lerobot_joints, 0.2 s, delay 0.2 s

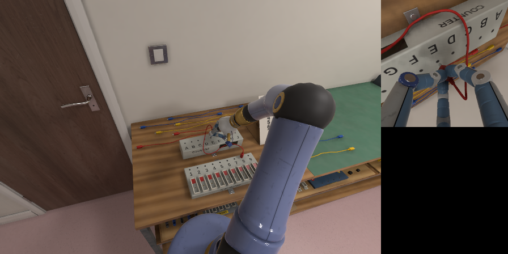R joints 46 31 19 107 42 38 -107, 554 -132 902, 45 39 -81, 57 57 59, 2, tips 0 -4 142, 11 3 145, -11 3 144. Torso joints 480. Base. Head -15 44. Camera 19 129 1509, 70 -19 -69, -26 -97 0
{"j1.pos": 45.9, "j2.pos": 30.7, "j3.pos": 18.9, "j4.pos": 107.4, "j5.pos": 41.9, "j6.pos": 38.5, "j7.pos": -106.9, "grip.pos": 1, "thumb_x.pos": 0.0, "thumb_y.pos": -3.7, "thumb_z.pos": 142.1, "index_x.pos": 11.3, "index_y.pos": 2.9, "index_z.pos": 145.0, "middle_x.pos": -11.1, "middle_y.pos": 3.4, "middle_z.pos": 144.3, "t1.pos": 480.2, "forward.pos": 0.0, "left.pos": 0.0, "turn_left.pos": 0.0, "pan.pos": -15.1, "tilt.pos": 43.9}

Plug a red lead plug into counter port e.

{"j1.pos": 46.3, "j2.pos": 32.4, "j3.pos": 19.7, "j4.pos": 107.6, "j5.pos": 42.8, "j6.pos": 36.5, "j7.pos": -108.8, "grip.pos": 10, "thumb_x.pos": 0.0, "thumb_y.pos": 2.3, "thumb_z.pos": 138.1, "index_x.pos": -21.7, "index_y.pos": -5.1, "index_z.pos": 121.0, "middle_x.pos": 19.0, "middle_y.pos": -6.6, "middle_z.pos": 121.4, "t1.pos": 480.2, "forward.pos": 0.2, "left.pos": 0.0, "turn_left.pos": 0.0, "pan.pos": -15.1, "tilt.pos": 43.9}
